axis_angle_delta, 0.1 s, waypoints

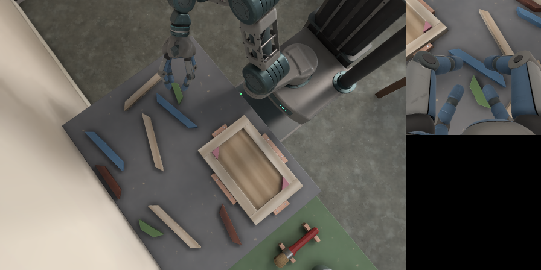R 460 -191 990, 51 51 -69, 17 -85 -51, 53, tips 0 -36 158, 36 0 158, 0 36 158, -36 0 158. Base. Camera 609 138 1878, -11 -14 -98, -79 61 0

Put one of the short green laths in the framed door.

position: 0.5 -0.2 0.1; rotation: 0.60 -0.50 -0.63 2.9; gripper: 5.3; thumb: 0.0 0.1 0.0; index: 0.1 0.0 0.0; middle: 0.0 0.0 0.0
base: 0.1 0.0 -0.1
